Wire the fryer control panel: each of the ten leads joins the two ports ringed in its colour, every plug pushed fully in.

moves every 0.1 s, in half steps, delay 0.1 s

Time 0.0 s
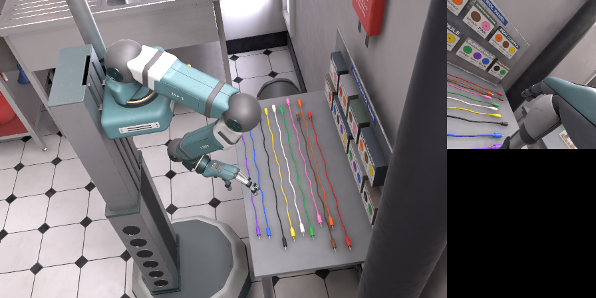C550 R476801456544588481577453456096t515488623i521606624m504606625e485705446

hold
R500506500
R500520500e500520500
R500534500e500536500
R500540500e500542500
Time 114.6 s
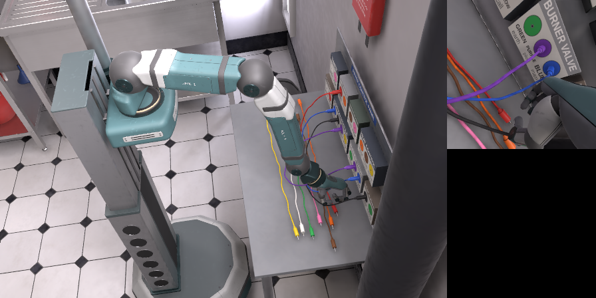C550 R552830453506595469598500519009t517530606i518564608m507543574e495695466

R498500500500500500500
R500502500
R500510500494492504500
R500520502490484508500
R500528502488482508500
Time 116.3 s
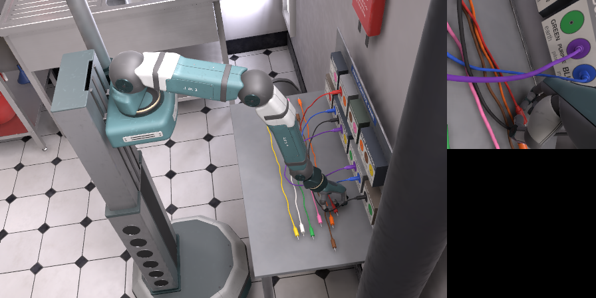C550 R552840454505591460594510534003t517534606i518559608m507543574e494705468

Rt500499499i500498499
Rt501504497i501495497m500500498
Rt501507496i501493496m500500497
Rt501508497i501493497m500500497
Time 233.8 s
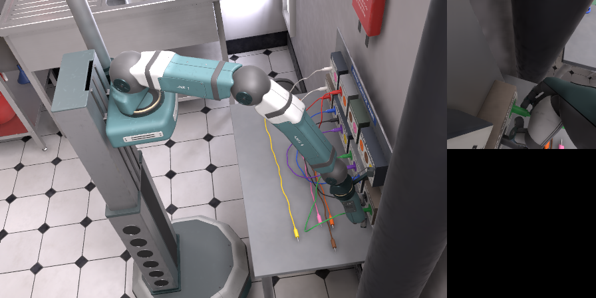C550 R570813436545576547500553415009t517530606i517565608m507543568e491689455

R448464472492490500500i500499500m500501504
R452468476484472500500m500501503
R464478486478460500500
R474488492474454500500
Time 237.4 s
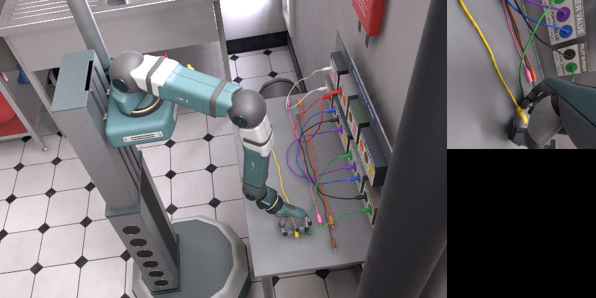C550 R518841432507588453599500514009t517530606i518564607m507543574e488704449

Rt500505500i500495500
hold
hold
Ri500496500
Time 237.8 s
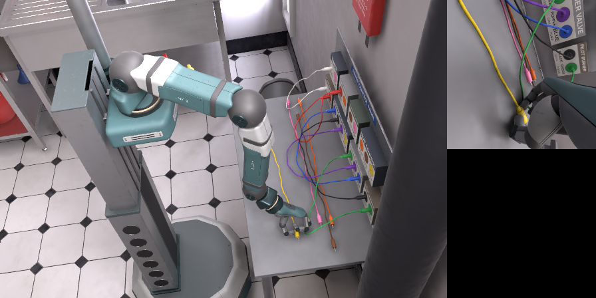C550 R518841433507588453599500514003t517534606i518560607m507543574e488704449

Rt500499500i500496500
Rt500499499i500498499
Rt501503498i501495498m500500498
Rt501508497i501493497m500500497
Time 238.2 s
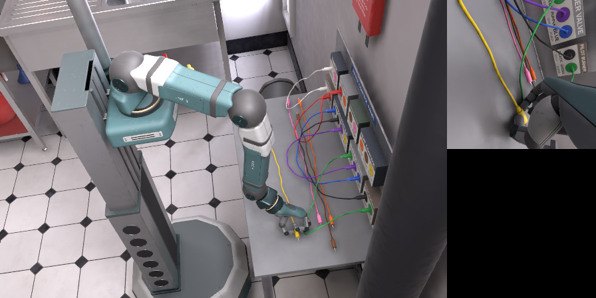C550 R518841433507588453599500514003t517533606i518559607m507543574e489704449

Rt501507497m500500497
Rt501507497i501493497m500500497
Rm500500497
Rm500500497
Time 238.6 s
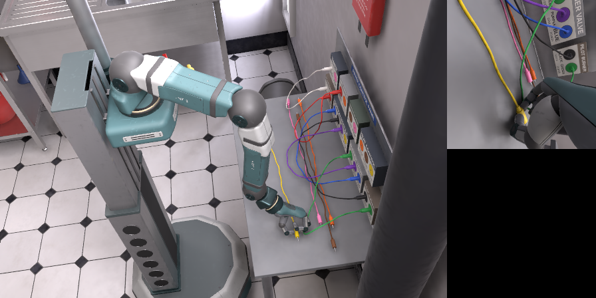C550 R518841433507588453599500514001t518535606i518558607m507544570e488704449

Rm500500497
R498492502
R498462508500496502500t501507497m500500497
R504432514496488506500t500505498i501494498m500500497
R512416522488476514500t500504498i501495498
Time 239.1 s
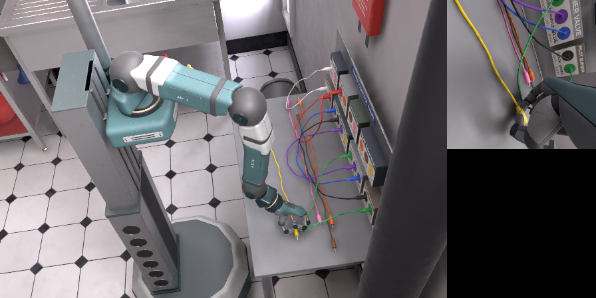C550 R518835434507588452599501516001t518535606i518558607m507544565e490696450

R518410526484466520500t500505498m500501498
R524414526480460524500t500506497i501494497
R526418524478456524500t501507497i501493497
R526420524480456524500t501508496i502493496
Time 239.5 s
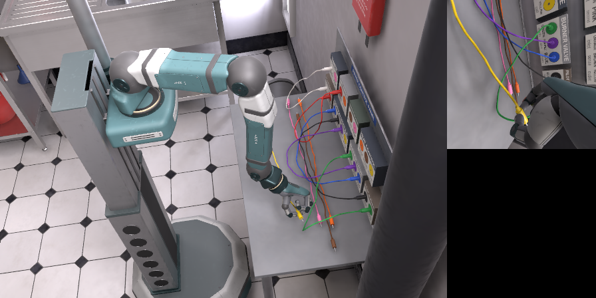C550 R522816439508582443590519540002t518534606i518558608m507545563e490675457

R528422524480456524500
R532422522480454524500
R534422520480454522500
R538426516482454522500
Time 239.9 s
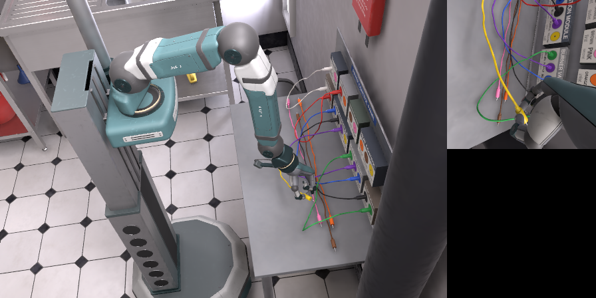C550 R528801443514575435570539560001t518535606i520558608m507545563e487661462

R542428514482454522500t501506497i500493496
R548430510484454522500t501507497
R558432504484454522500
R568438496484452522500
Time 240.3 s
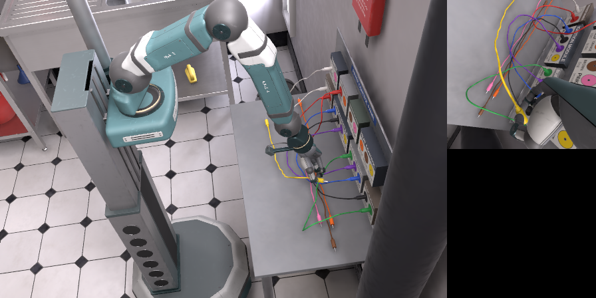C550 R539782446528569433533559574002t518535606i518557608m507545563e481648469

R578452490486454520500
R584474488488458518500
R578498490492468514500
R560522498496482508500
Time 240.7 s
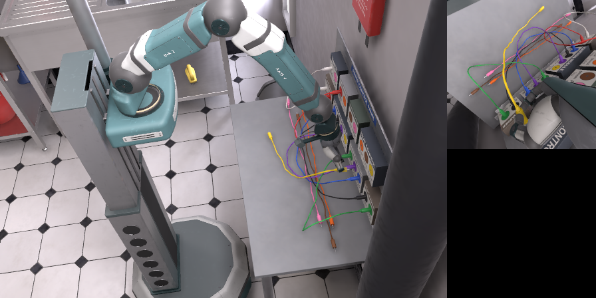C550 R554774445539567437502568573002t518534606i518557608m507545563e482650469

R538530502498492502500
R516518502
Rt500505497i501495497
R500500500t500503498i501497498
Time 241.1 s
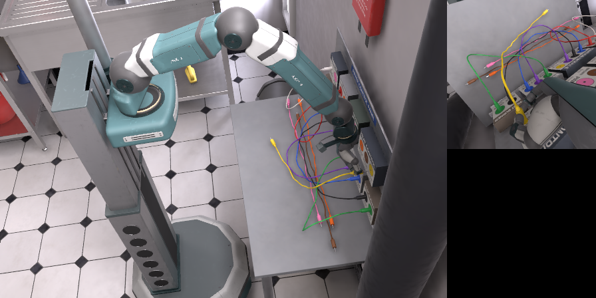C550 R564778445542567439493569572002t518534606i518557608m507545563e487658469

Rm500500501
hold
Rt500503499i500497499
hold
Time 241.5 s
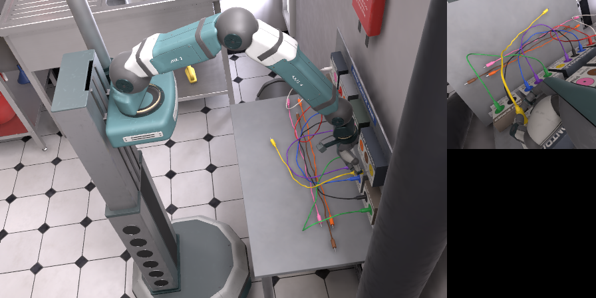C550 R564778445542567439493569572002t518534606i519558607m507545563e487659469

R500500500500498500500
R504500502498496500500
R508500502498494500500
R510500502498492500500
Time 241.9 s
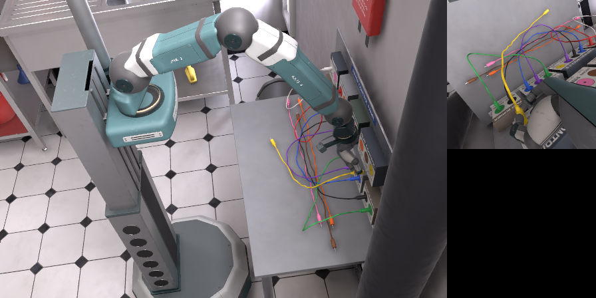C550 R564778445543567439492570571002t518534606i518558608m507545563e487659469

R508500502498494498500
R508500502
R510500502500498500500
R508500502
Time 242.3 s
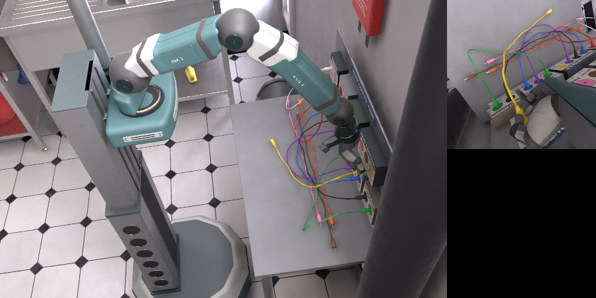C550 R566778445546566440490571570002t518534606i518558608m507545563e488660469

R506500500500498498500
R504500500496494492500t500504498i501496498m500500501
R504500500494488488500
R504500500492486486500t500505498i501495498m500500499
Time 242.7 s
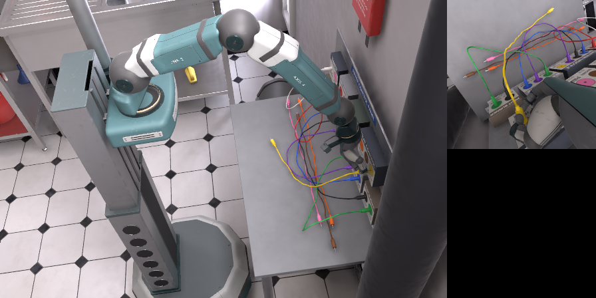C550 R567778445549564440490572569002t518534606i518558608m507545564e488660470

R504500500492488488500t500506497i501494497
Rt499507497i501493497
Rt499508496i501493496
hold
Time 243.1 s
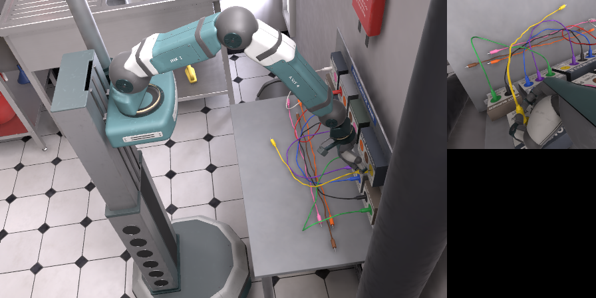C550 R568778445558557442490576565002t519534606i519557608m507545563e487658470

hold
R504498500t500513493i502488493m500500501
R508498498500496504500t501521487i504481487
R514496498498494506500t503527482i506476482
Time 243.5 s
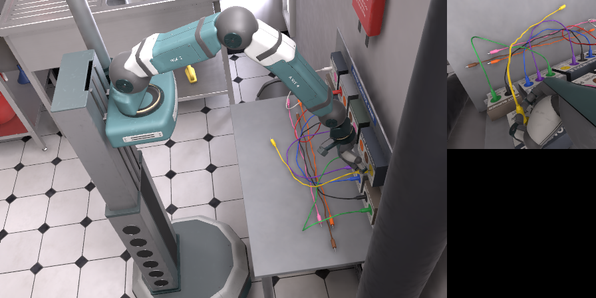C550 R568778445558557442490576565002t519534606i518557608m507545563e487658470

R516496498498494506500i506476481
R518498498498494506500t502526481i506475481m500500499
R518496500500496506500
R518494500500496504500
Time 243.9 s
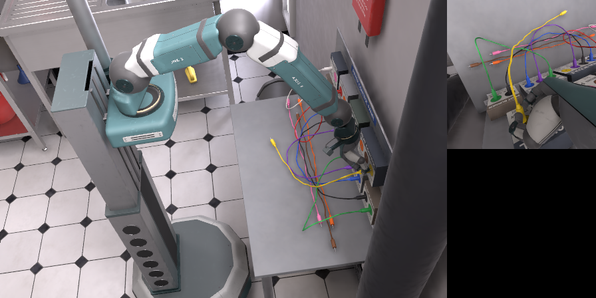C550 R570778445557560444483576563000t521536606i518558608m507545564e488660470

R522494500498496502500
R524494498500496502500
hold
hold
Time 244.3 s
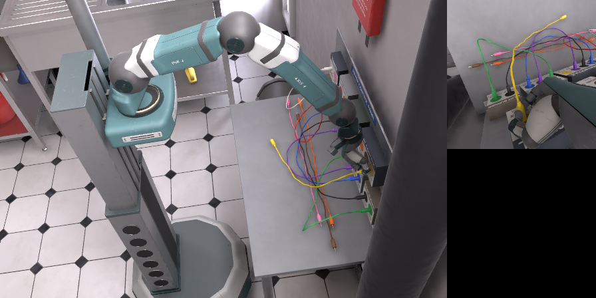C550 R571779445557562446478575562000t523538605i518558608m507545563e489662470

R518494500500500498500
hold
hold
hold
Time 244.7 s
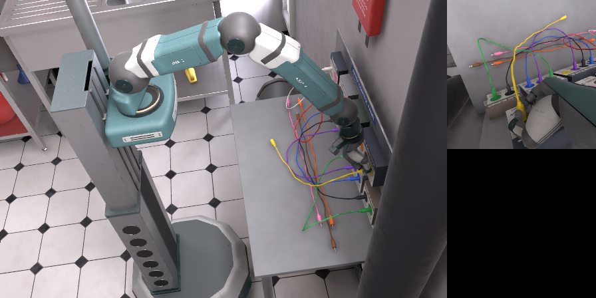C550 R571778445557562446478575562000t523538605i518558608m507545563e489662470

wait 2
R516494500
R520494498500500500500
R522494498500498500500
hold
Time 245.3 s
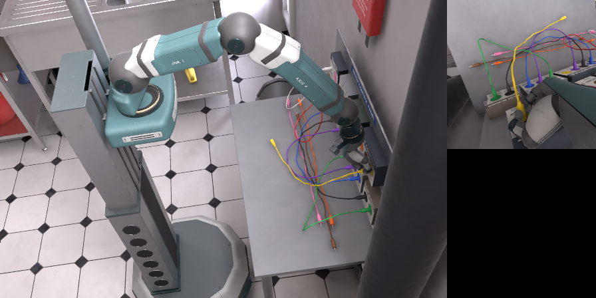C550 R572778445556562446477575562000t523538605i518558608m507545563e489663470

hold
R514496500500500498500t499518488i505480486
R510496500t499507497i501492497
R504498500500500500500t500499500i500501500
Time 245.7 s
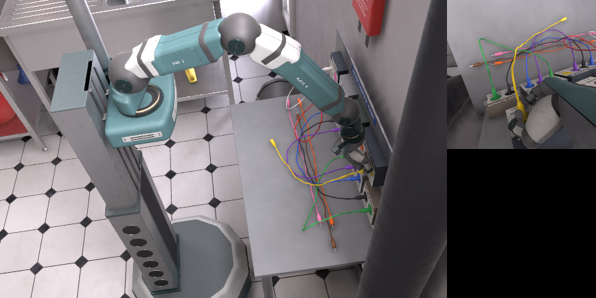C550 R572778445557562446476575562000t523538605i518558608m507545563e489663470

R500500500t500497500i500503500
R500500500t500495501i500504499
R500500500t496494501i499505500m500499505
Rt494494501i499503500m500498507
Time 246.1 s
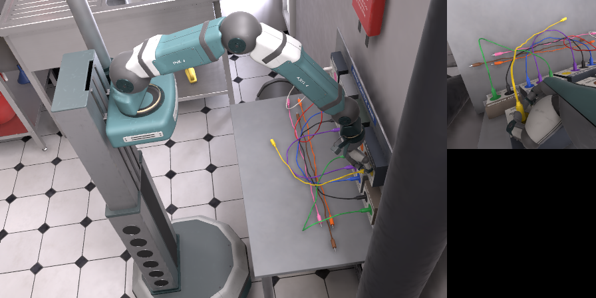C550 R572778446557562446476575562005t524534605i518562608m507545563e489662470

Rt496497501m500498507
Rt498499501m499500506
Rt499500500
Rm500501503
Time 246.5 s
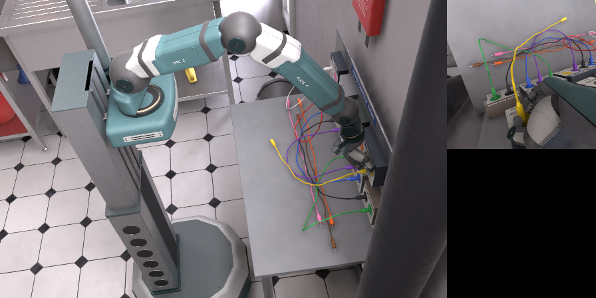C550 R572778446557562446476575562009t519530607i517564608m506543572e489662470

Rt499500500
R498500500500504496500t499500500i500499500
R492500500502512490500
R488500500504518486500
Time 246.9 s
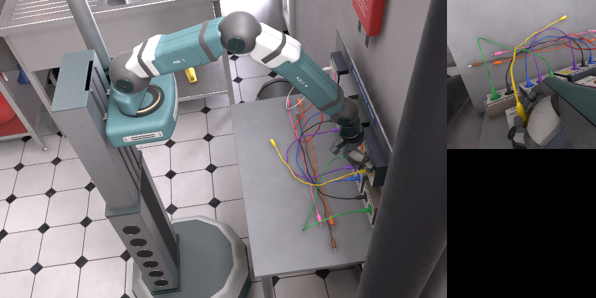C550 R571778445557561444481575563009t518530606i518564608m506543574e488661470

R488500500504518484500
R492500502504512488500
hold
hold
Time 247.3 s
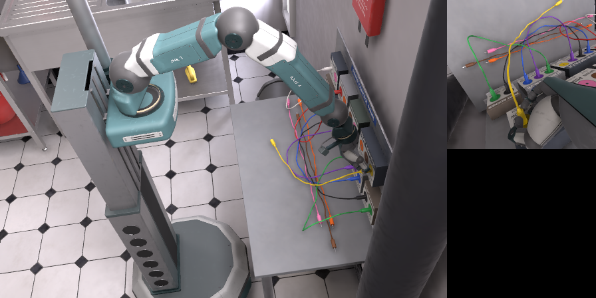C550 R569778445556557441494575566009t518530606i518564608m506543574e487659470

hold
Rt500505500i501495500
hold
Ri501495500
Rt500501500i500495500
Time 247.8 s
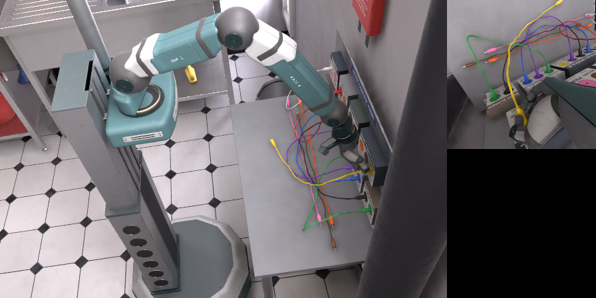C550 R569778446556558441493575566003t518534607i519559608m506543574e487659470

Rt500497500i500497500
Rt501507495i502491494m500500499
Rt502519488i504483487m500500497
Rt503526482i505478481
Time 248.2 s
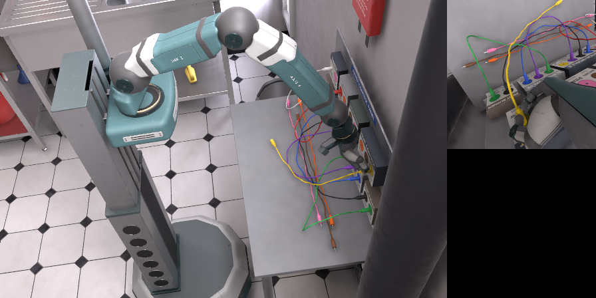C550 R569778446556558441493575566002t518533606i519557608m506543573e487659470

Rt503525483m500500497
Rt504527481i506475480m500500497
Rm500500497
Rt503524484i505477483m500500497
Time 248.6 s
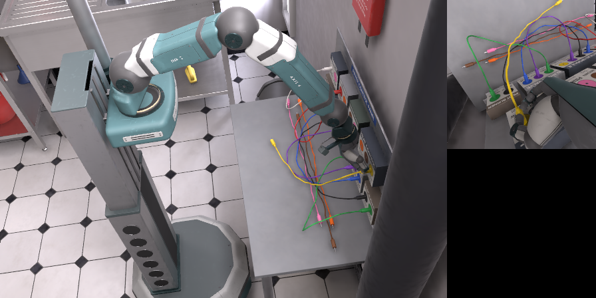C550 R569778446556558441493575566001t518534607i519557609m507544569e487659470

Rt502520487i504480486m500500497
Rt502516490i504483489m500500497
R500500498500498502500t501513492i502487491m500500497
R500500496498496506500i503487491m500500497
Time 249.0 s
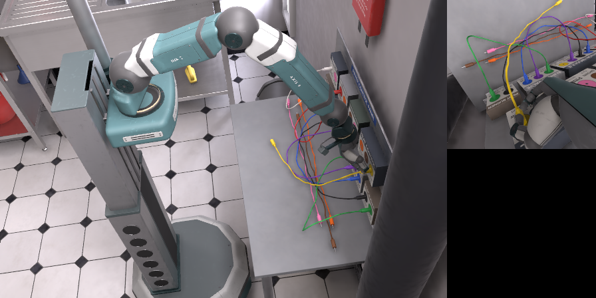C550 R569778446556558441493575566001t518534607i518557609m507544565e487659470

R502500496498494508500t501514491i502485490m500501498
R506498498498494508500t502517490i502483488
R512498498498494506500t503520488i504481486m500501499
R516498498498494504500t503522486i505479484
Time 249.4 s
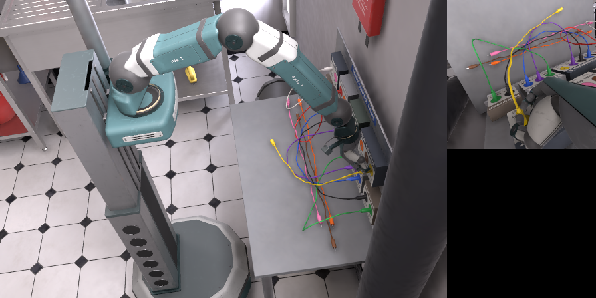C550 R569778445555560443486575565002t518534606i518557608m507544563e488660470

R520496498500496504500t503524484i506477482
R524496498500498502500t503526481i506475479
R524498498500498500500t502526482
R518494500
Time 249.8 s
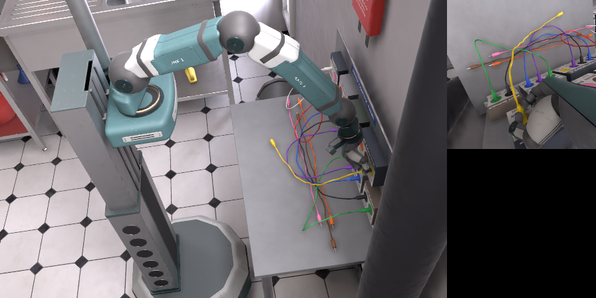C550 R570778445555562444482574564000t521536605i519557608m507545562e488661470

Ri506475480
hold
hold
R512496500t500513493i503485492
R508496500t500499500i500499500
